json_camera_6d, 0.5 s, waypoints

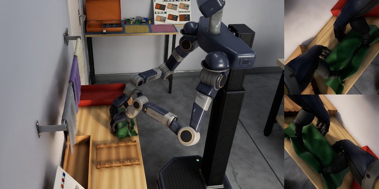R -129 129 1722, -1 87 49, -88 23 -41, 71, tips 18 2 125, 21 89 126, 4 86 125, -13 87 122, -27 90 109. L -114 189 1624, 0 82 58, 97 14 -21, 66, tips 19 -6 125, 20 -89 125, 3 -84 126, -13 -80 122, -27 -81 109. Base. Camera 1057, 1 -84 -54
{"right": {"position": [-0.129, 0.129, 1.722], "rotation": [0.469, 0.438, -0.767, -0.883, 0.225, -0.411], "gripper": 0.071, "thumb": [0.018, 0.002, 0.125], "index": [0.021, 0.089, 0.126], "middle": [0.004, 0.086, 0.125], "ring": [-0.013, 0.087, 0.122], "little": [-0.027, 0.090, 0.109]}, "left": {"position": [-0.114, 0.189, 1.624], "rotation": [0.255, -0.560, 0.788, 0.967, 0.144, -0.210], "gripper": 0.066, "thumb": [0.019, -0.006, 0.125], "index": [0.020, -0.089, 0.125], "middle": [0.003, -0.084, 0.126], "ring": [-0.013, -0.080, 0.122], "little": [-0.027, -0.081, 0.109]}, "base": [0.000, 0.000, 0.000]}

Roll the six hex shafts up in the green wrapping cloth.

{"right": {"position": [-0.129, 0.130, 1.722], "rotation": [0.474, 0.438, -0.764, -0.880, 0.222, -0.419], "gripper": 0.075, "thumb": [0.013, 0.002, 0.124], "index": [0.022, 0.092, 0.126], "middle": [0.004, 0.093, 0.125], "ring": [-0.013, 0.090, 0.122], "little": [-0.028, 0.092, 0.108]}, "left": {"position": [-0.114, 0.175, 1.617], "rotation": [0.260, -0.545, 0.797, 0.962, 0.078, -0.260], "gripper": 0.051, "thumb": [0.017, -0.037, 0.121], "index": [0.021, -0.070, 0.124], "middle": [0.004, -0.072, 0.123], "ring": [-0.013, -0.079, 0.122], "little": [-0.027, -0.080, 0.109]}, "base": [0.000, 0.000, 0.000]}
